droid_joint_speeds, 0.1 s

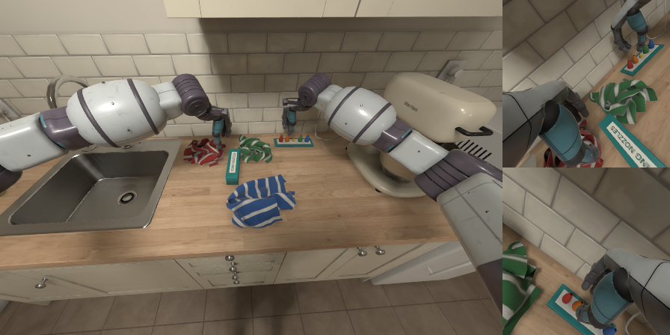R joints 88 42 -59 86 -129 71 -145, 890 -247 1006, 0 0 -100, 100 6 0, 33, tips 22 31 153, 29 84 155, 6 84 155. L joints 105 41 -83 103 58 -66 48, 782 62 1038, 0 0 -100, -94 34 0, 60, tips 21 -18 154, 30 -98 154, 6 -98 155. Torso joints 482. Base. Head -5 45. Camera 196 -7 1448, 70 -6 -71, -9 -100 0

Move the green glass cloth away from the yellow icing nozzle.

[-0.01, 0.13, 0.01, 0.36, 0.25, 0.00, -0.28, 0.73, 0.000, 0.000, 0.000, 0.000, 0.000, 0.000, 0.000, 0.000, 0.000, 0.00, 0.00, 0.00, -0.01, 0.01, 0.01, -0.01, 0.50, 0.000, 0.000, 0.000, 0.000, 0.000, 0.000, 0.000, 0.000, 0.000, 0.000, 0.000, 0.000, 0.00, 0.00, 0.00]
